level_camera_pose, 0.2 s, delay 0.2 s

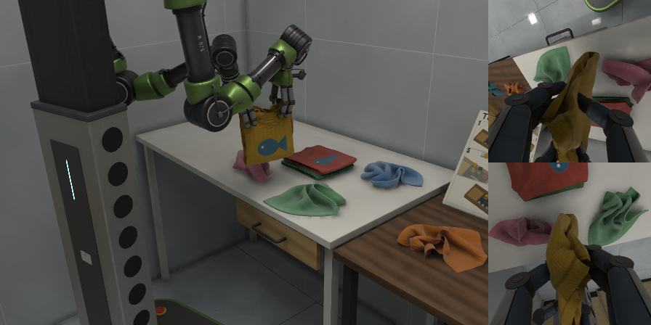R 93 454 1486, -4 100 -7, 49 -4 -87, 4, tips 0 -9 143, 12 13 146, -12 11 145. L -7 469 1441, 34 91 -23, -21 31 93, 2, tips 0 7 142, 12 -12 145, -12 -13 146. Base. Camera 1479, -2 38 92, 100 5 0
R523614622496600493549496413004t500500500i500500500m500500500 L498617610534591477479531593002t500500500i500500500m500500500 B500500500

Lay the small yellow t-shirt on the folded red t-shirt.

R523614622496600493549496413000t500517491i500482492m500484493 L498617610534591477479531593000t500484492i500515493m500516493 B558395548
